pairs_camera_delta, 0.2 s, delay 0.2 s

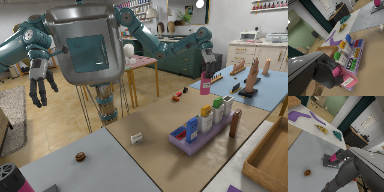R -358 -1 560, 10 89 45, 12 44 -89, 96, tips 15 -12 123, 21 106 124, 4 106 125. L 337 -111 796, 9 89 45, -7 -45 89, 19, tips 15 -29 124, 22 -62 125, 4 -64 125. Base. Camera 1316, -10 -89 -45

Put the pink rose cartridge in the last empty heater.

R: position x=+0 y=+0 z=+0 | L: position x=+35 y=-7 z=-58 rotation rx=-1.8 ry=-15.5 rz=-7.9 grip=-15 thumb thumb_x=+2 thumb_y=-18 thumb_z=-5 index index_x=-1 index_y=+12 index_z=-4 middle middle_x=+0 middle_y=+5 middle_z=-2 | base forward=+0 left=+0 turn_left=+0.0
